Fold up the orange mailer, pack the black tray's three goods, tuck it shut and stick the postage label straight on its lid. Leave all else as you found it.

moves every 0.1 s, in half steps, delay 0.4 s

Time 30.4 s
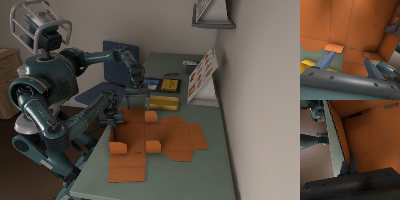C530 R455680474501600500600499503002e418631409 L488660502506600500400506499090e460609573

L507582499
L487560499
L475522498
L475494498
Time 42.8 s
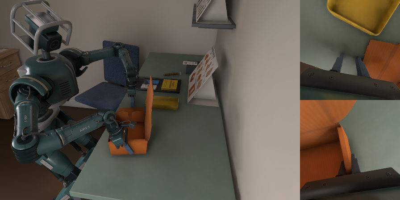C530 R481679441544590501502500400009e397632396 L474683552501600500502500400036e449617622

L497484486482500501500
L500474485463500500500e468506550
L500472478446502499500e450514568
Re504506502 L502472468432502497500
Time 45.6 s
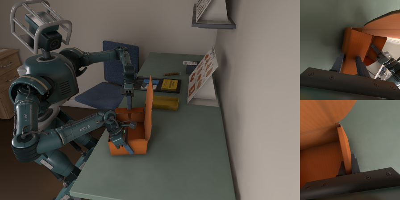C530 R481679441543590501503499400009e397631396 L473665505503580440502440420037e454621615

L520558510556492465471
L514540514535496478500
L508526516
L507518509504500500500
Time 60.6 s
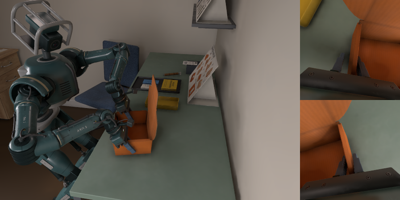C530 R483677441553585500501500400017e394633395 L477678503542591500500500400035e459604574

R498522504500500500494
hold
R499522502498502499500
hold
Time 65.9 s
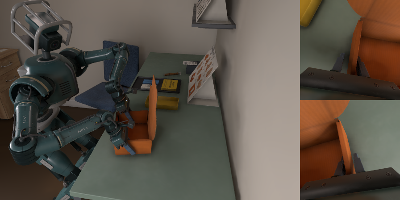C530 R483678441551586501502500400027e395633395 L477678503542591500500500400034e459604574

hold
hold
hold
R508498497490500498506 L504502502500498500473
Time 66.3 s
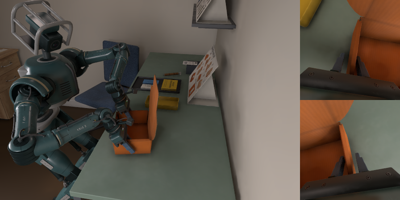C530 R482675442553585501501500400034e394633395 L477678503542591500500500400035e459604574

R515496495481498494500e519494506 L508502501500496500500
R520494493477496493500 L510502502500494500500
R518494492475496492500 L508502501500494500500
R518494492474496494500 L506500500
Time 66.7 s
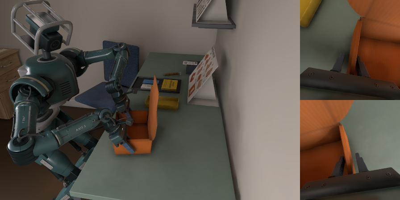C530 R482675441554584500501499400034e394632395 L477678503542591500501500400035e459604574

R518496492477496493500
R514500486
R504504484494500498500 L496500498500504500497
R502512486 L496500498500504500504
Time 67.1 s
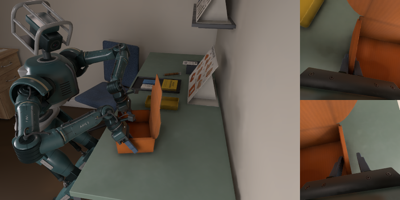C530 R486674440558581488504483402040e398632396 L479678503542591502505500400009e459605574

R502522490
R502530490
R500536489
R500542489
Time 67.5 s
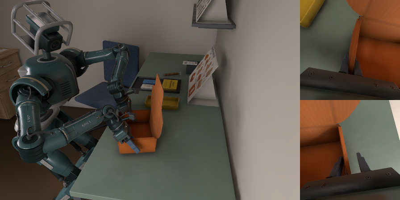C530 R488674439560578483505475403041e400632397 L479678503542591503506500400009e459605573

R500552489
R500552489 L497500501
hold
hold
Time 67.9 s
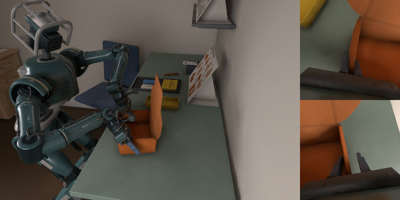C530 R488675439561577484505475403041e399633397 L479678503543590504506501400009e459605572

hold
hold
hold
hold
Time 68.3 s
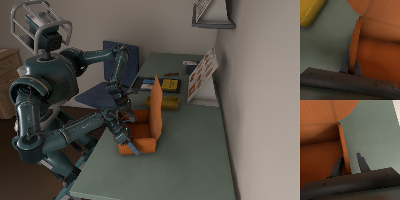C530 R488676439560579484506476403041e400633397 L479678503543590504507501400009e459605572

hold
hold
hold
hold
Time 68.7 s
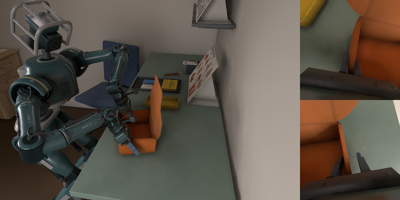C530 R488676439559579484506476403041e400633398 L479678503543590504507501400009e459605572

hold
R503544488
hold
hold
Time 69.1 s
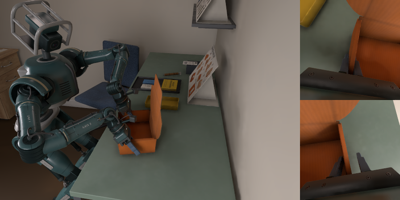C530 R488677439559579484506476403041e400633398 L479678503543590504507501400009e459605572

hold
hold
hold
R503540493497502497515
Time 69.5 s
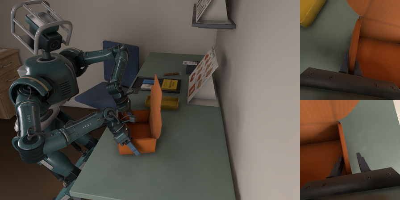C530 R488677439559579483506475403041e400634398 L479678503543590504507501400009e459605572

R503538497
hold
R503536499
R503528499
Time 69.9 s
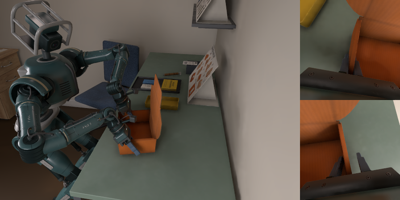C530 R488677439559579483506475403041e400634398 L479678503543590504507501400009e459605572

R503520499
R503512497
R503506497
R503502497
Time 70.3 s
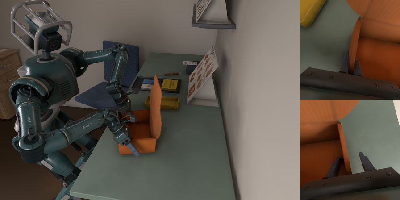C530 R488677439558579483506475403056e400634398 L479678503543590504506501400009e459605572

R503498499
R503492499
R501490498
R500492500
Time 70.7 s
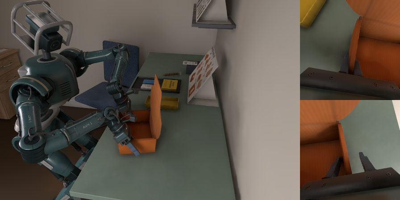C530 R488676439559579482505474403056e401634398 L479678503543590504506501400009e459605573

hold
hold
hold
R496504505510502508470
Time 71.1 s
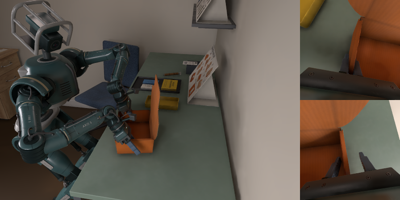C530 R488674438560578482504474404056e400633398 L479678503542591502504500400009e459605574

R492508508518502514500
R492508510523502518500
R492508510523502518500
R493508512523502518500
R492508510521502517500
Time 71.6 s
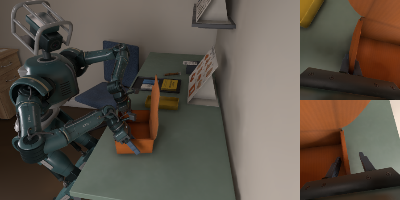C530 R488674439558580483505477403055e400633398 L479678503542591502504500400009e459605574

R495506507514502512500
hold
hold
R500500500500500500481 L500500500500500500531
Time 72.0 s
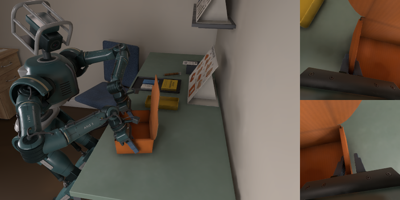C530 R486676441547588497505494400026e400633398 L479678503542591502504500400009e459605574

hold
hold
hold
hold
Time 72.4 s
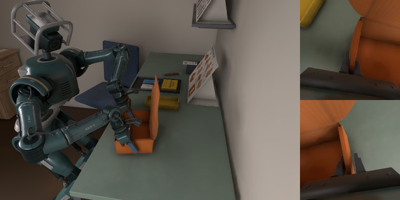C530 R485677442542591502504500400026e401633398 L479678503542591502504500400009e459605574

hold
L501500503501500498500
L509496504509500493500
L518490508519500486500
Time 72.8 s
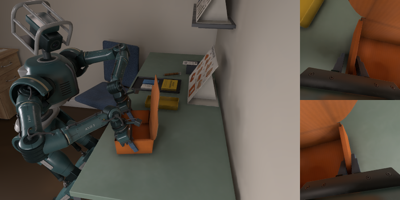C530 R485677442542591502504500400009e401633398 L479678503542591502504500400037e459605574

L521488507524502484500e489480459
L522488509526502485500
R498498499 L522488509527502483500
L521490511524502484500
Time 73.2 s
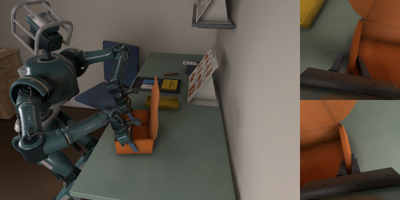C530 R485677442542591502504500400009e401633398 L480678503544590504504502400040e459604573

L512494512514500488500
R500498500 L505500515504500495500
L500510511
L501520507
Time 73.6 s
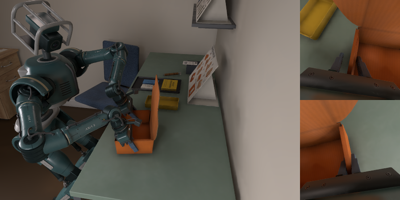C530 R485677442542591502503500400009e401633398 L484675505554582519504520402040e456601564

L502530505
L501534507
L501540507
R499500497502498501500 L501548507
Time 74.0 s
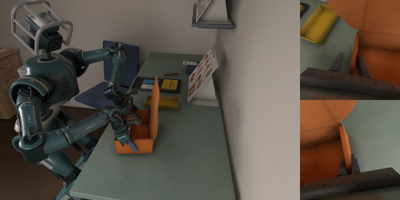C530 R485676442542591501504500400009e401633398 L486675507558578522504525403041e456600563

hold
L503542508
hold
hold
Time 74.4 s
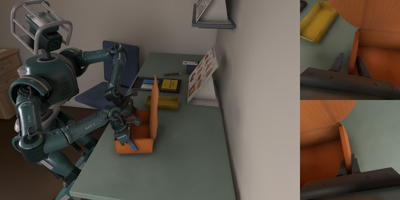C530 R485676442543590501504499400009e401633398 L486677507558578521504524403040e456602563

hold
L506538507506500492516
L507536503
L507534499
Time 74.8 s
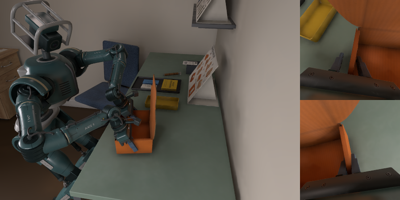C530 R485676442543590501503499400009e401633398 L485679506556580521503523403040e457604564

Le496510474
Re497488497 L506532500
R503498499 L506524500
L506516502
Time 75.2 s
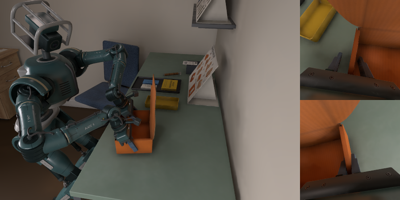C530 R485676442543590501503499400009e401633398 L485679506555581521503523403053e457604564

L506508502
L506504502505498493500
L504498502
L502494501
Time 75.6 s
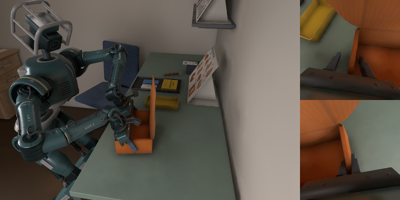C530 R485676442543590501503499400009e401632398 L485678506556580521503523403056e456603563

L502490501
L500486500
hold
hold
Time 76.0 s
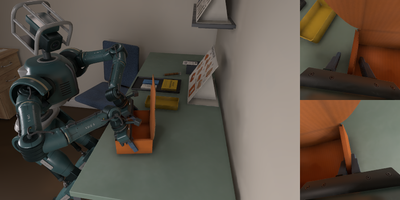C530 R485676442543590501504499400009e401631398 L486678506557579522504525403056e456602562

hold
R500504500
R500506500500500500525
hold
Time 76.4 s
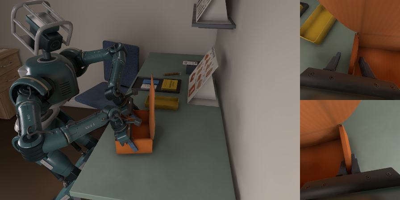C530 R485676442543590501504500400009e401631398 L486675506558578523504525403056e456601562

L500500500
hold
hold
hold
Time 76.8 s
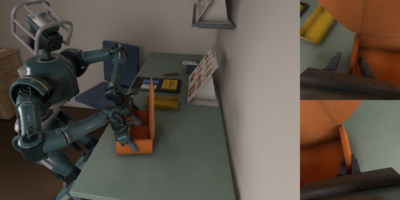C530 R485677442543590501504499400014e401631398 L486675506558578523504525403056e456601562

R497496501 L496496498
R485468500 L478472491
R471436497501500503500 L459444485499500502500
R466414494500500515500 L448424485487496516500
R469412491497498527526 L450420496475494529540e498462558
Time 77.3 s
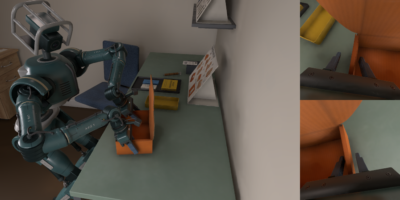C530 R485677442543590502504500400034e401632398 L486675506558578523504525403056e456601562

R484436472494492524500 L468442534479498524540e502470579
R493468449493480512500 L483470571493506512540e502480594
R499488441491462507500 L492490601502520510540e499492617
R501490446487446505500 L494496617506532511532e489498636
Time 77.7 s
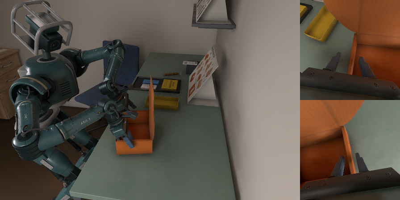C530 R480665441539592502504500400034e399628397 L479665504554581521504522403056e454596564

R500488452483438504500 L496502624507538514500e478508647
R500490452482436506500 L500506624507540514500e466518644
R501490451482436506500 L510504621508540512500
R500490452482436506500 L519504621508538512500
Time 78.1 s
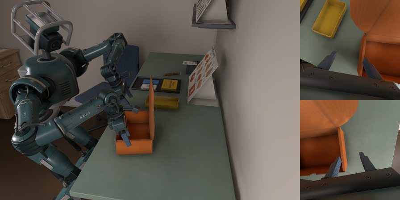C530 R478656433528596502520497402060e399624396 L474657516544589512497515401087e455591583

R499490452482436506500 L529504618507538514500
R499492456484440506500 L536502615507538514500
R501496472490462504500 L543502615508540512500e436536580
L545502614508540512500e441528562
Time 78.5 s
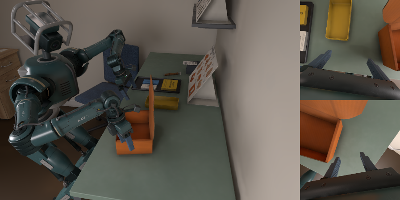C530 R478654422522597503561488422060e398622396 L475657542539592504467517407110e448594614

L546500613508540512500e453526545
L544498612508540512500e461526536
L544500612508540512500e469520526
L546500613508540512500e480512516
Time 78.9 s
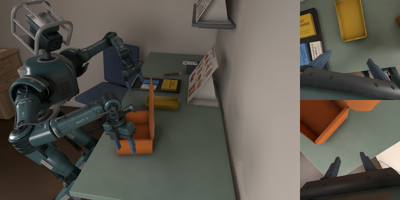C530 R477652414518598501587485453060e399622396 L482657567530595498441517421110e434603636

L546500613508540512500e493506506
L544500612506540511500e503504499
L544502612506540511500e512500492
L547500611509540510500
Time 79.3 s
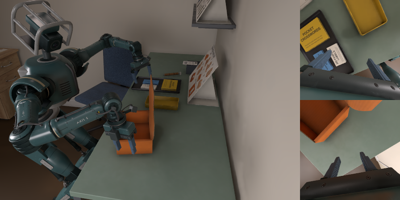C530 R477652414518598501587485454060e399622396 L492657591521598496420514442110e425608645

L545500605509538510500
L541500599507536509500
L535500586508530508500
L530500569507524505500
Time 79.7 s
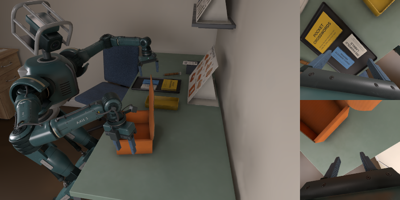C530 R477652414518598500587485454060e399622396 L501657615510599495406508468110e426609645

L519500538505516504500
L508500512
hold
hold
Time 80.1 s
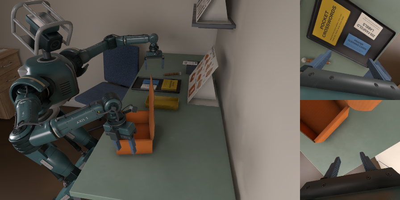C530 R477652414518598500587485454060e399621396 L510657636502600498400502493110e434609639

hold
hold
R500498500 L501498498
hold
